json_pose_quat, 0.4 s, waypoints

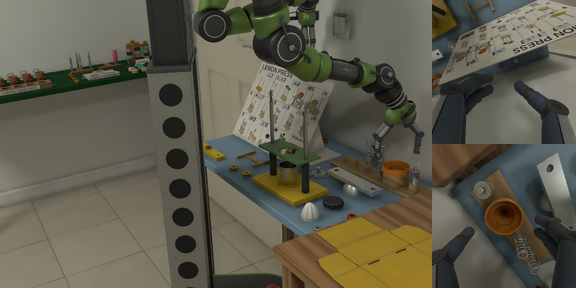R 517 -30 112, 0 0 -100, -100 -7 0, 96, tips 0 -57 145, 12 56 146, -12 56 146. L 304 351 342, 0 0 -100, -7 100 0, 32, tips 0 25 146, 12 -24 146, -12 -24 146. Base. Camera 59 -1466 732, -5 93 -37, 100 2 -7
{"right": {"position": [0.517, -0.030, 0.112], "rotation": [0.001, -0.732, 0.681, 0.000], "gripper": 0.096, "thumb": [0.000, -0.057, 0.145], "index": [0.012, 0.056, 0.146], "middle": [-0.012, 0.056, 0.146]}, "left": {"position": [0.304, 0.351, 0.342], "rotation": [0.001, 0.034, -0.999, 0.002], "gripper": 0.032, "thumb": [0.000, 0.025, 0.146], "index": [0.012, -0.024, 0.146], "middle": [-0.012, -0.024, 0.146]}, "base": [0.000, 0.000, 0.000]}

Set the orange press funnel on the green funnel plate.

{"right": {"position": [0.518, -0.031, 0.065]}, "left": {"thumb": [0.000, 0.025, 0.145], "index": [0.012, -0.024, 0.147], "middle": [-0.012, -0.024, 0.147]}}
